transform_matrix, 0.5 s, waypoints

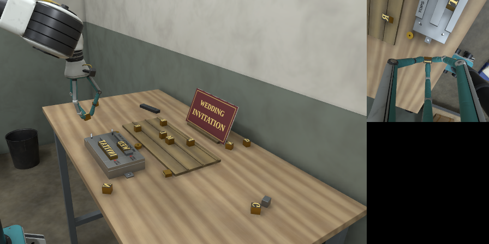R 424 -113 95, 8 0 -100, -99 12 -8, 16, tips 0 -18 199, 14 10 199, -6 4 197. Base. Camera 150 -1177 529, 51 76 -40, 84 -54 3
matrix: -0.122 -0.989 0.084 0.424 -0.992 0.122 -0.005 -0.113 -0.005 -0.084 -0.996 0.095; gripper: 0.016; thumb: 0.000 -0.018 0.199; index: 0.014 0.010 0.199; middle: -0.006 0.004 0.197
base: 0.000 0.000 0.000

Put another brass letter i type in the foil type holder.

matrix: -0.452 -0.879 0.153 0.425 -0.890 0.455 -0.016 -0.243 -0.055 -0.143 -0.988 0.088; gripper: 0.001; thumb: 0.000 -0.010 0.197; index: 0.007 -0.002 0.196; middle: -0.006 0.004 0.196
